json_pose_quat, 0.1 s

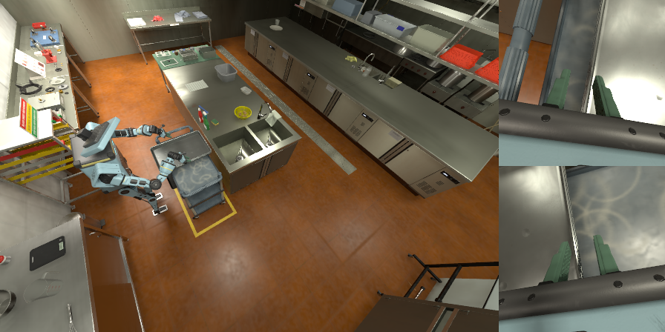R 621 -204 988, 61 2 -79, 1 -100 -1, 34. L 564 213 992, 62 -1 -79, 0 -100 1, 34. Base. Camera 496 -1349 2506, 36 41 -84, 83 -55 8
{"right": {"position": [0.621, -0.204, 0.988], "rotation": [0.007, -0.947, -0.003, -0.322], "gripper": 0.034}, "left": {"position": [0.564, 0.213, 0.992], "rotation": [0.006, 0.945, 0.001, 0.326], "gripper": 0.034}, "base": [0.000, 0.000, 0.000]}

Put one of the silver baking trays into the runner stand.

{"right": {"position": [0.625, -0.203, 0.970], "rotation": [0.005, -0.947, -0.003, -0.321]}, "left": {"position": [0.565, 0.214, 0.972], "rotation": [0.002, 0.945, -0.001, 0.328]}}
